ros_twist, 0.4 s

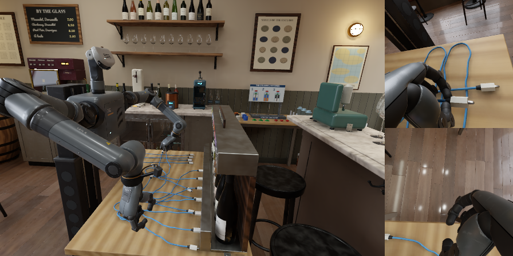R 425 -460 179, 34 50 -80, -41 -69 -60, 11, tips 17 27 107, 26 66 109, 6 43 75, -13 41 67. L 323 390 47, 3 25 -97, 85 51 16, 0, tips 16 -42 106, 25 -59 108, 6 -44 67, -13 -40 60. Base. Camera 601 -997 636, -7 96 -28, 100 8 2

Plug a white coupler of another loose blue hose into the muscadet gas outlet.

right_twist: {linear: {x: 0.000, y: 0.000, z: 0.000}, angular: {x: 0.00, y: 0.00, z: 0.00}}
right_gripper: {position: 0.012}
right_thumb: {thumb_x: 0.000, thumb_y: 0.000, thumb_z: 0.000}
right_index: {index_x: 0.000, index_y: 0.000, index_z: 0.000}
right_middle: {middle_x: 0.000, middle_y: 0.000, middle_z: 0.000}
right_ring: {ring_x: 0.000, ring_y: 0.000, ring_z: 0.000}
left_twist: {linear: {x: 0.014, y: -0.143, z: 0.032}, angular: {x: -0.03, y: -0.35, z: -0.94}}
left_gripper: {position: 0.000}
left_thumb: {thumb_x: 0.000, thumb_y: 0.000, thumb_z: 0.000}
left_index: {index_x: 0.000, index_y: 0.000, index_z: 0.000}
left_middle: {middle_x: 0.000, middle_y: -0.001, middle_z: -0.008}
left_ring: {ring_x: 0.000, ring_y: -0.001, ring_z: -0.002}
cmd_vel: {linear: {x: 0.000, y: 0.000}, angular: {z: 0.000}}
